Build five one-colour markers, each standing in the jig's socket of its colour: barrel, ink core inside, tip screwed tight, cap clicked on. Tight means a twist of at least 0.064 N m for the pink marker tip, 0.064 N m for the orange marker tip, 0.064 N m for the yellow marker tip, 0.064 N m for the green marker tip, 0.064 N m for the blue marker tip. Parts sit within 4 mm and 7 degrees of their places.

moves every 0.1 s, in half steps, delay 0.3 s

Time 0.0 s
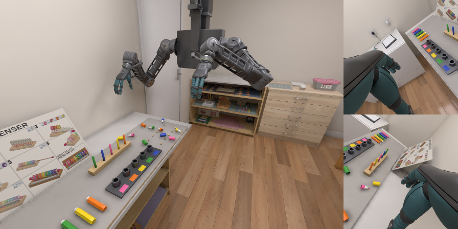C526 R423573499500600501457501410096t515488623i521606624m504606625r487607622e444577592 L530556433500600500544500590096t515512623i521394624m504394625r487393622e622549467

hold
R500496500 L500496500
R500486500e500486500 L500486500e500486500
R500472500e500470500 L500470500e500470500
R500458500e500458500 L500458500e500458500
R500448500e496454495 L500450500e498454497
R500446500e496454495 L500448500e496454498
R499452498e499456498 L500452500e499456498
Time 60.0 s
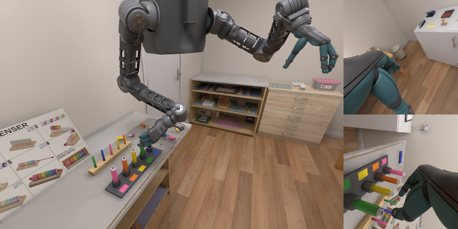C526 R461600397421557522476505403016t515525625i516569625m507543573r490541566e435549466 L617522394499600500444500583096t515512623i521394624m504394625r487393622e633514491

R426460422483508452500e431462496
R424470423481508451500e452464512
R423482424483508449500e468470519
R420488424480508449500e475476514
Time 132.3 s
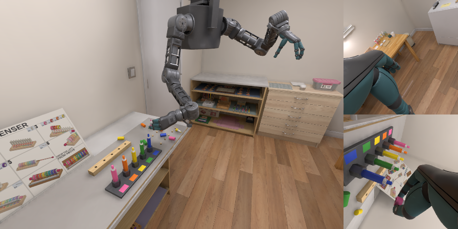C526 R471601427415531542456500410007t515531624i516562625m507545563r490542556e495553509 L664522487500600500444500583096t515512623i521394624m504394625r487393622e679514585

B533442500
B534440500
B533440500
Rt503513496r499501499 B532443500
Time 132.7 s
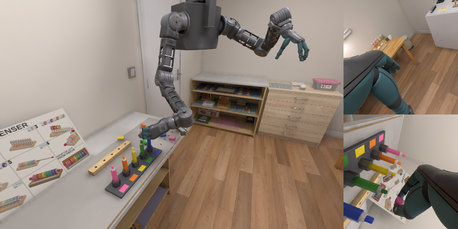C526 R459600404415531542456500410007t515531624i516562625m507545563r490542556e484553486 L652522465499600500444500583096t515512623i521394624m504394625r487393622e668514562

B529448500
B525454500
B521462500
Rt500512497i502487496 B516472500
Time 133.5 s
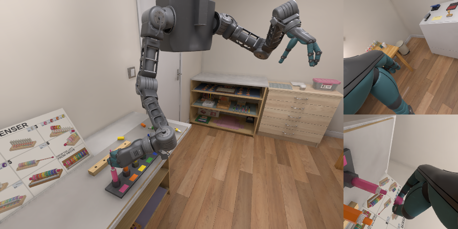C526 R440600367415531542456500410007t516531624i516562625m507545563r489543555e465553449 L634522427499600500444500583096t515512623i521394624m504394625r487393622e650514525

hold
hold
hold
R499508499504500493500
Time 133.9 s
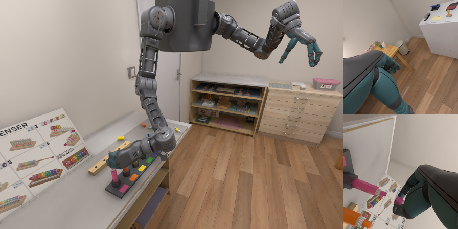C526 R441601367415531542456500410007t516531625i516562625m507545563r489543555e465553449 L634522428500600500444500583096t515512623i521394624m504394625r487393622e650514525

R496518496507498487500
R494524494510498482500
R494524494510498482500
R496524496507498487500
R497524500503500491500
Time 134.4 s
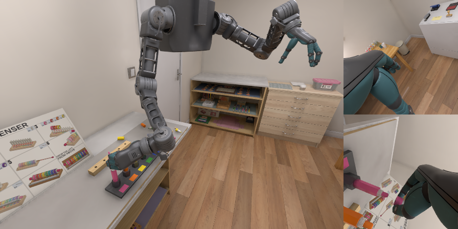C526 R440603367416535542457505410007t516531625i516562625m507545563r489543555e465553449 L634522427500600500444500583096t515512623i521394624m504394625r487393622e650514525

R497520500
R499514499
R501510499
hold
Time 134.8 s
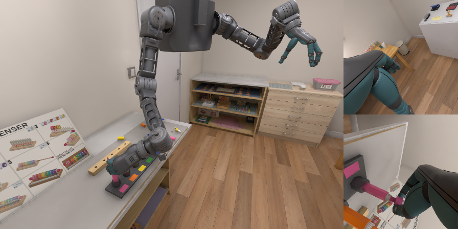C526 R439608366420540544458513410007t516531625i516562625m507545563r489543555e466553448 L634522428500600500444500583096t515512623i521394624m504394625r487393622e650514525

R503502500
R503502500
R504502501501500504500
R506502500500500508500
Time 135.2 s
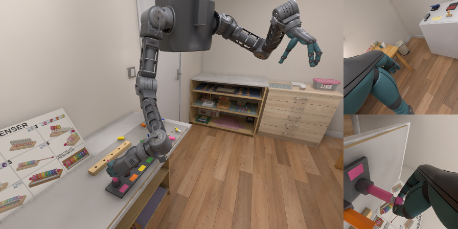C526 R440610366420540544457513410007t516531625i516562625m507545563r489543555e466553447 L634522427500600500444500583096t515512623i521394624m504394625r487393622e650514525

R506504500499500513500
R503504500497500517500
R501506501497500520500
R500506500499500518500
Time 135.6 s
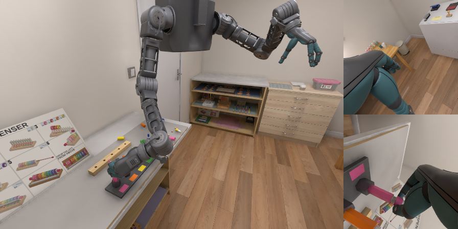C526 R440610366418537544457511410007t516531625i516562625m507545563r489543555e468552446 L634522427500600500444500583096t515512623i521394624m504394625r487393622e650514525

R500504500500502511500
hold
hold
hold
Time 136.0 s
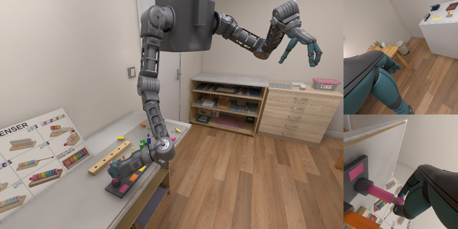C526 R441611366414527543456505410007t515531625i516562625m507545563r489543555e470551442 L634522427500600500444500583096t515512623i521394624m504394625r487393622e650514525

hold
hold
R501498501
hold
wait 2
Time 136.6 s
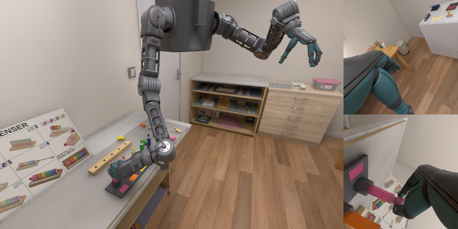C526 R441611366414526544455504411007t515531625i516562625m507545563r489543555e470551442 L634522427500600500444500583096t515512623i521394624m504394625r487393622e650514525

Rt500510497i501490497
R499500499500504500500t500503499i500497499
R499500499500506500500t500499500i500501500
R500498497500506500500t500497500i500503500
R506488497t500495500i500505500
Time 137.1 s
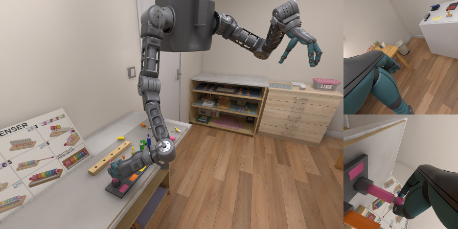C526 R441611366415526545455504411008t515530625i515562625m507545563r489543555e471551442 L634522428500600500444500583096t515512623i521394624m504394625r487393622e650514525

R514474494499500499500t500491500i500509500m500499505r500498504
R521454496493502490500t500494500i500506500m500499506r501497506
R520436503490504482500t500497500m500500506r501498508
R509422514483506469500m499500506
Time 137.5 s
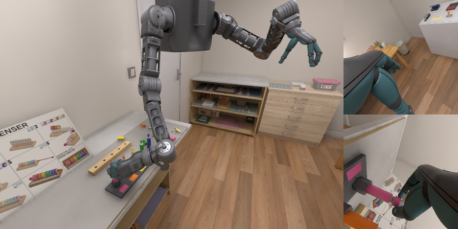C526 R442608366416527547452504412016t515525625i515568625m507545564r489543556e471551441 L634522427500600500444500583096t515512623i521394624m504394625r487393622e650514525

R495420528474506458500m499500505r500500504
R482428541468508449500m500500502
R476438550466510444500m500500502r500500502e449506587
R472452551463512441500e439498588
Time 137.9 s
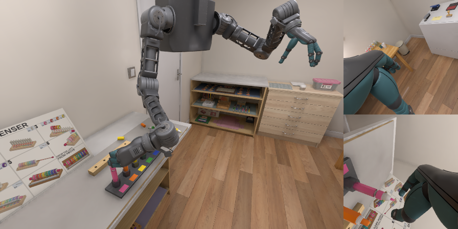C526 R444595368425549545450504413021t515522625i515571625m506544572r490540564e465554452 L634522427499600500444500583096t515512623i521394624m504394625r487393622e650514525

R469464554460510441500e426486595
R471478555457510441500m500500501e422474608
R471488558457510441500e421460621
R469494560456510440500e428444631
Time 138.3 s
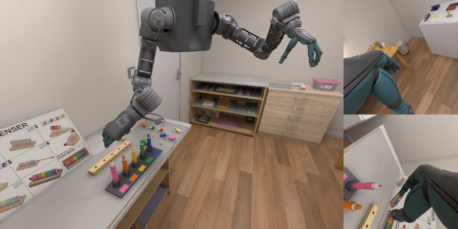C526 R440586378456584531445503416021t515522625i515571625m506544574r490540566e454554471 L634522427499600500444500583096t515512623i521394624m504394625r487393622e650514525

R469498563457510441500e436428639
R471500561458510445500e459422633
R475502557463508452500e491434620
R478502551469506461500
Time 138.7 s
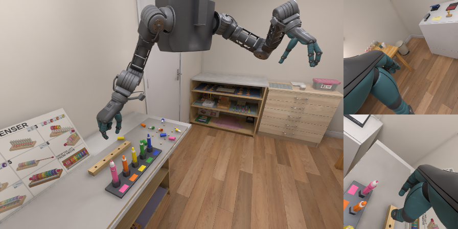C526 R436585389497600503440501420021t515522625i515571625m506544574r490540566e438543497 L634522427499600500444500583096t515512623i521394624m504394625r487393622e650514525

R479502541474504469500
R483502531480504478500e506460551
R489502523487502485500e493464533
R494502511491502492500e492478517
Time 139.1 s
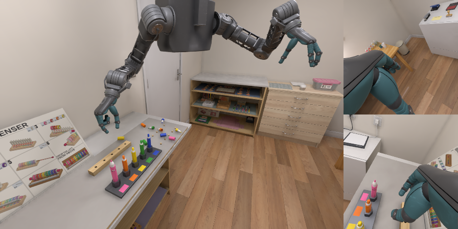C526 R432584399525595480437500422021t515522625i515571625m506544574r490540566e438531518 L634522428499600500444500583096t515512623i521394624m504394625r487393622e650514525

R497502503497500497500e496492504
hold
R500500500
B499501500
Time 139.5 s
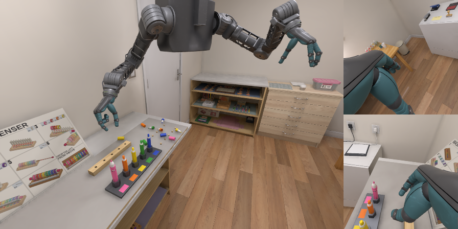C526 R431585401532591473436500423021t515522625i515571625m506544574r490540566e438526523 L634522428499600500444500583096t515512623i521394624m504394625r487393622e650514525

B497504500
B494512500
B489521500
B483531500
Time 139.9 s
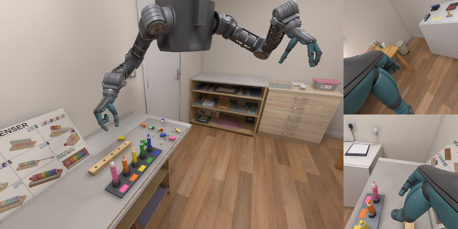C526 R431585402532591474436500423021t515522625i515571625m506544574r490540566e438526523 L634522428499600500444500583096t515512623i521394624m504394625r487393622e650514526

B478539500
B474546500
B470552500
B468557500
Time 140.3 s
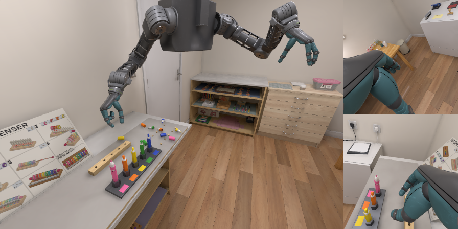C526 R437585413532591474436500423021t515522625i515571625m506544574r490540566e444526535 L640522439500600500444500583096t515512623i521394624m504394625r487393622e656514537

B466561500
B465563500
B465563500
B466561500
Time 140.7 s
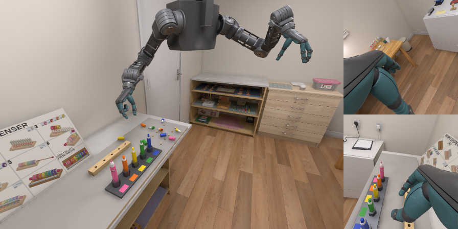C526 R448585437532591474436500423021t515522625i515571625m506544574r490540566e455526558 L652522463500600500444500583096t515512623i521394624m504394625r487393622e667514560

B467559500
B469555500
B472550500
B476543500
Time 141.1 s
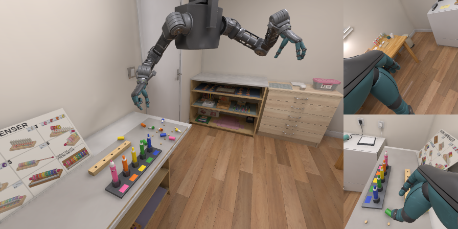C526 R461585463531591474436500423021t515522625i515571625m506544574r490540566e468526584 L665522489499600500444500583096t515512623i521394624m504394625r487393622e680514587

B480535500
B485527500
B491518500
B495508500
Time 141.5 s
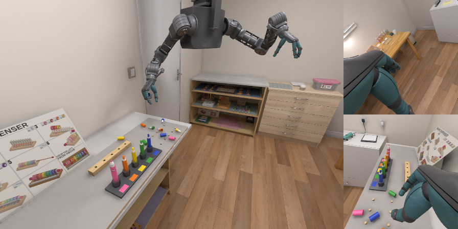C526 R471585482532591474436500423021t515522625i515571625m506544574r490540566e477526603 L674522508500600500444500583096t515512623i521394624m504394625r487393622e689514606

hold
hold
hold
hold
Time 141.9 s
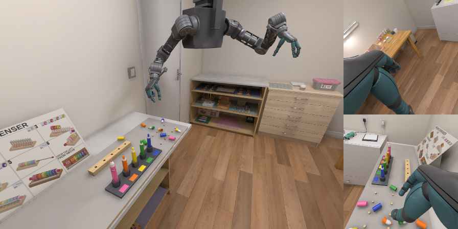C526 R472585487531591474436500423021t515522625i515571625m506544574r490540566e480527608 L676522513499600500444500583096t515512623i521394624m504394625r487393622e692514611

hold
hold
R500518500
R499538499
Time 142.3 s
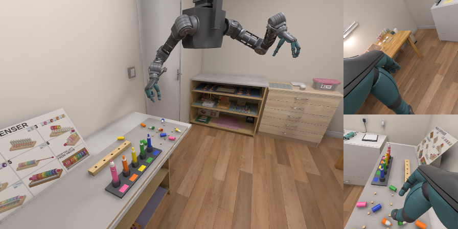C526 R473585487532591474436500423021t515522625i515571625m506544574r490540566e480526608 L676522513500600500444500583096t515512623i521394624m504394625r487393622e692514610

R500566497
R501586496
R501602496
R499606496
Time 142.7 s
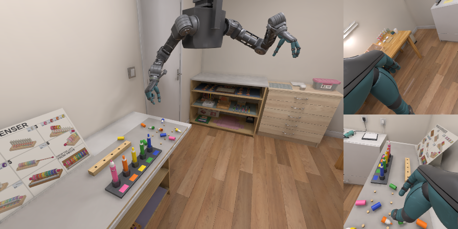C526 R472592487532591474436500423021t515522625i515571625m506544574r490540566e481529607 L676522513500600500444500583096t515512623i521394624m504394625r487393622e692514610

R499596496
R500580497
R501558499
R499538499
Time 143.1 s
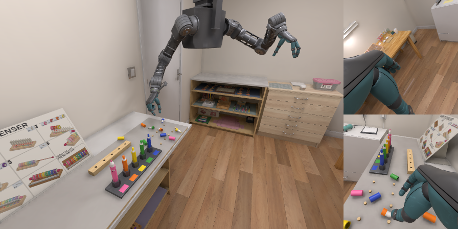C526 R472613486532591474436500423021t515522625i515571625m506544574r490540566e484536601 L676522513500600500444500583096t515512623i521394624m504394625r487393622e692514610

R497518500
hold
R500500500
hold
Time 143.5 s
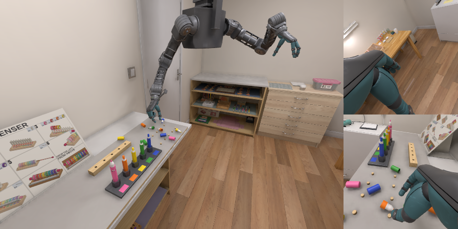C526 R472622486532591474436500423021t515522625i515571625m506544574r490540566e485539598 L676522513500600500444500583096t515512623i521394624m504394625r487393622e692514610

hold
hold
hold
R500500497
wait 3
R507506493500502500500
R514514483
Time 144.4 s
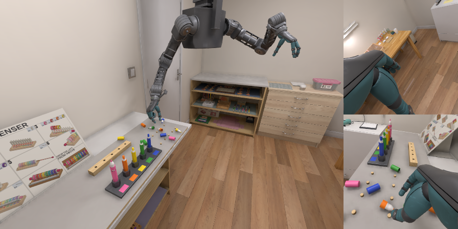C526 R472622485532591474436500423021t515522625i515571625m506544574r490540566e486539597 L676522513500600500444500583096t515512623i521394624m504394625r487393622e692514610

R525528471500504500500 L500500500
R527536467501504501500
R525542471500504500500
R517540480
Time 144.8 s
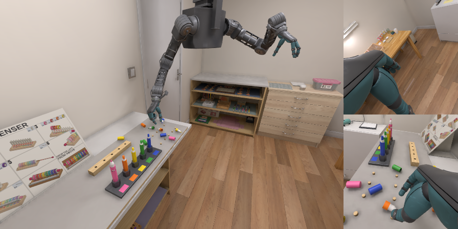C526 R474624482531591473435500424021t515522625i515571625m506544574r490540566e489542594 L676522513500600500444500583096t515512623i521394624m504394625r487393622e692514610

R507534490
R501522496
R500512500
hold
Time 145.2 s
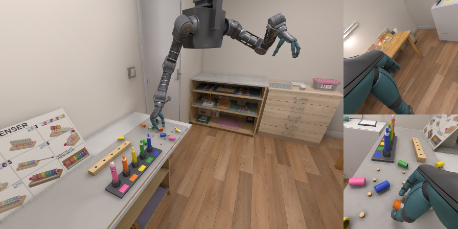C526 R479633478531591473434500425021t515522625i515571625m506544574r490540566e495547588 L676522513500600500444500583096t515512623i521394624m504394625r487393622e692514610

hold
hold
hold
R500502500
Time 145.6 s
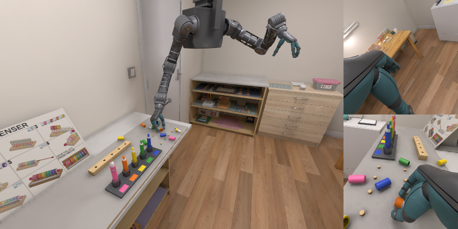C526 R479634478531591473434500425021t515522625i515571625m506544574r490540566e495548587 L676522513500600500444500583096t515512623i521394624m504394625r487393622e692514610

hold
R499504499
hold
R500504500
R501504501
R501504501
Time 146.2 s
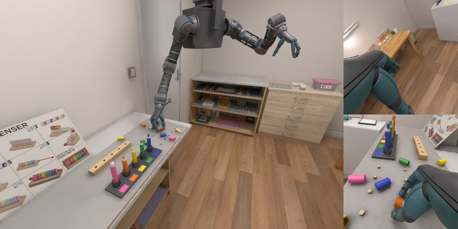C526 R478635478531591473434500425021t515522625i515571625m506544574r490540566e495548587 L676522513500600500444500583096t515512623i521394624m504394625r487393622e692514610

R500504500
R500500500
hold
R500500500t499501500
hold
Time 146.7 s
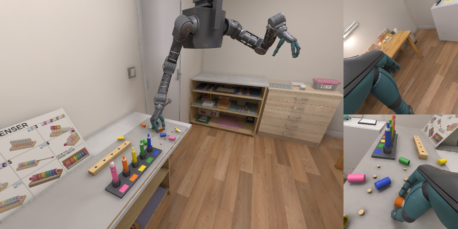C526 R478635478531591473434500425021t515522625i515571625m506544574r490540566e495548587 L676522513499600500444500583096t515512623i521394624m504394625r487393622e692514610

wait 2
R499498501501502501500t500506500i500495500
R499496501
Rt500506500i500495500
Rt500505500i500495500
Rt500505500i500495500
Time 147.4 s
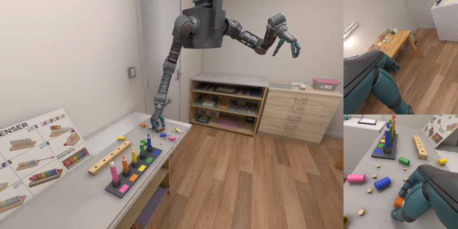C526 R478635478530592473433500426016t515525625i515569626m506544574r490540566e496548587 L676522513499600500444500583096t515512623i521394624m504394625r487393622e692514610

Rt500505500i500495500
Rt500502499i500498499
Rt500506498i501493498m500500499r500500499
Rt501511496i502489496m500500497r500500497
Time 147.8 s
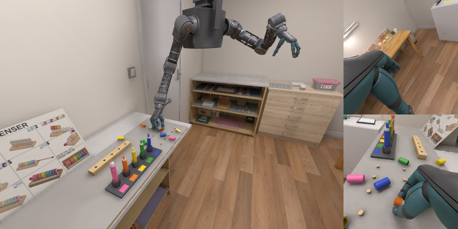C526 R478635478530592473433500426009t515530625i515564626m506544574r490540566e496548587 L676522513500600500444500583096t515512623i521394624m504394625r487393622e692514610

R500496500t501514496i502487496
R500482500t501513496m500500497r500500497
R501464501501500501500m500500497r500500497e489490517
R506438503507496507500m500500497e480482526
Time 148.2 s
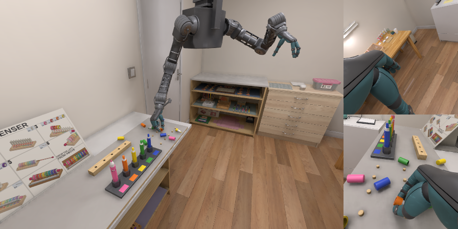C526 R478635478530592473433500426007t515531624i516562625m506544572r490541564e496548587 L676522513500600500444500583096t515512623i521394624m504394625r487393622e692514610

R511418506511494514500m500500497r500500497e465472527
R520404508520490525500e446464523
R528402514529486534500m500500497r500501497e424460506
R537408517534482542500e409460481
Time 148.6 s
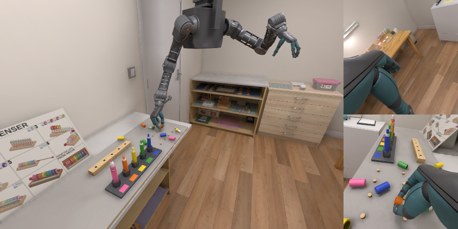C526 R479625478527593476434500425006t515532624i516562625m506544569r490541561e492545592 L676522513499600500444500583096t515512623i521394624m504394625r487393622e692514610

R541422521536480549500m500500497r500501498e418470458
R544444524537478556500e450494445
R548462525537476562500m500501498r500501498e480514435
R550480526537476565500e499526429
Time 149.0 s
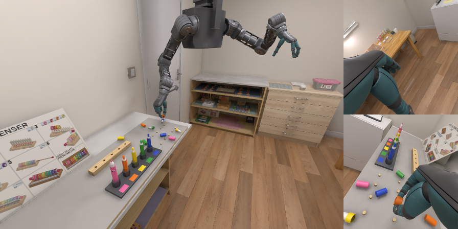C526 R484606482503600497442500418006t515532624i516562625m507544566r490541558e476537590 L676522513499600500444500583096t515512623i521394624m504394625r487393622e692514610

R550494529535476568500e509530425
R551506531533478569500
R553510532529478568500
R548510533523480565500e555538470
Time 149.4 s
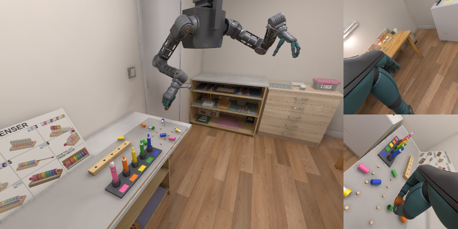C526 R492599488460590518456499410007t515532624i516562625m507545563r490543556e475541576 L676522513500600500444500583096t515512623i521394624m504394625r487393622e692514610

R543510534519480558500e572538504 L499500501
R540510531515484548500e572530521
R533506524512488539500e557520516
R524504518507492530500e535512507
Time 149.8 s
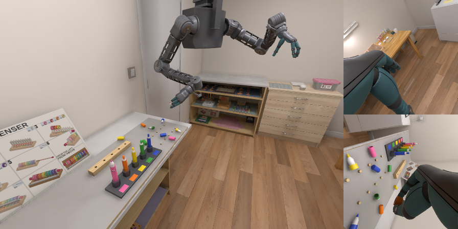C526 R500599495421557523471499404007t515532624i516562625m507545563r490543555e485549569 L676522513500600500444500583096t515512623i521394624m504394625r487393622e692514610

R517504514504494518500
R507502507502496510500
hold
hold
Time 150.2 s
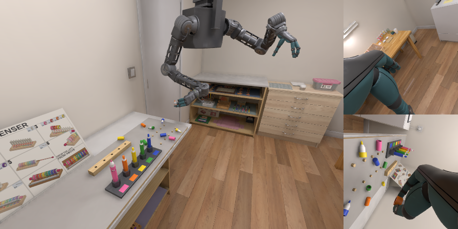C526 R506599500408533519480500402007t515532624i516562625m507545563r490543555e493552571 L676522513500600500444500583096t515512623i521394624m504394625r487393622e692514610

hold
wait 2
R499502501
hold
hold
